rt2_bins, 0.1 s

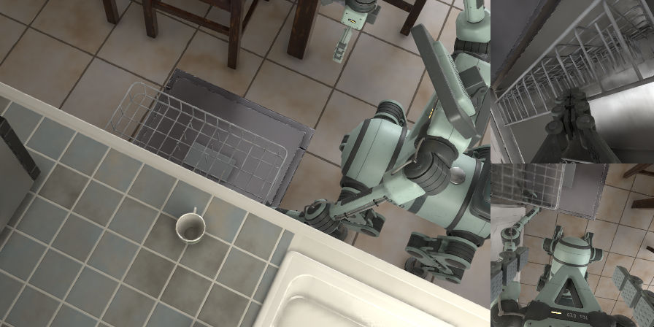R 404 51 1076, 0 0 -100, 0 -100 0, 116. L 556 500 276, 50 79 -34, -78 59 22, 0. Camera 329 982 2378, 11 -37 -92, -90 -43 6

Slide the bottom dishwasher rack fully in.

0 128 128 128 128 128 128 0 128 140 128 128 129 128 254
